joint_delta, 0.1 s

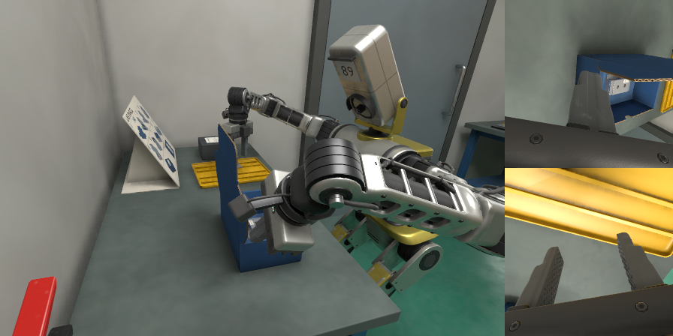R joints 111 55 -89 104 -73 104 -69, 413 -246 908, 1 1 -100, -86 -51 -1, 56. L joints 114 57 -94 65 128 -89 9, 527 319 979, 21 -58 -79, -16 -81 56, 0. Torso joints 219. Base. Camera 661 690 1269, -29 -87 -39, -95 30 3

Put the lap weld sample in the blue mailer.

R513587471508479510544498 L500500500501500501500500 B500500500
